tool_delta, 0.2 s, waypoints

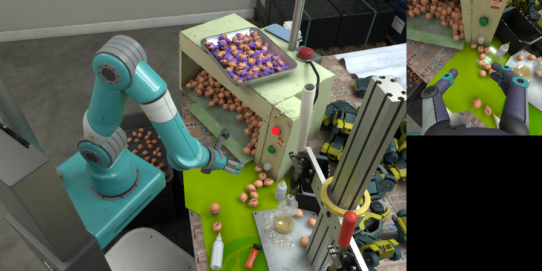R 56 773 661, 51 71 49, 73 -6 -68, 56, tips 0 -36 123, 10 35 123, -10 35 123. Camera 1710, -2 71 71, 100 3 0

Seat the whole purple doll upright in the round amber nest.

R377503492510525500501t500500500i500500500m500500500
